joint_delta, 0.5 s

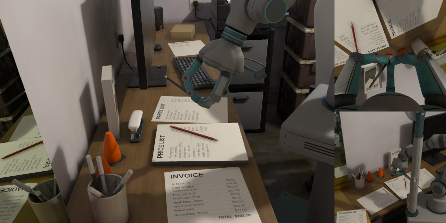R joints -55 -27 26 129 0 25 -24, 333 323 195, 27 38 -88, 12 90 43, 3, tips 0 -15 160, 8 6 161, -8 6 161. Camera -105 968 590, 58 -67 -47, -78 -63 -5

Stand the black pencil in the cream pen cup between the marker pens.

R484427553530551271658497t500504498i495496496m506496495
